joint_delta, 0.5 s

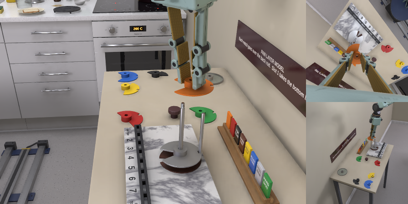R joints 12 36 89 10 49 -58, 887 -143 1102, 13 10 -99, -63 77 -1, 31. Torso joints 145. Base. Camera 779 -788 1377, 3 88 -47, 100 -4 0

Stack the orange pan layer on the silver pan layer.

R537502508510513369489 B500500500
